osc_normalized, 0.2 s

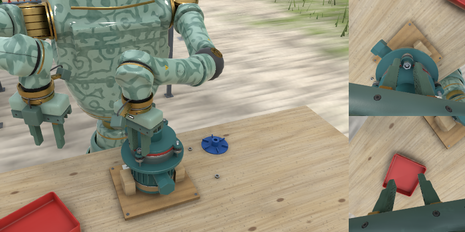R 457 -253 243, -1 0 -100, 53 85 -1, 42. L 507 -55 202, 1 0 -100, -85 -52 -1, 26. Base. Camera 1072 -221 720, -74 34 -58, 39 92 4

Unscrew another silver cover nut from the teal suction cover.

[0.000, 0.000, 0.000, 0.000, 0.000, 0.000, 0.24, 0.003, -0.001, -0.004, -0.003, -0.004, -0.044, 0.53, 0.000, 0.000, 0.000]
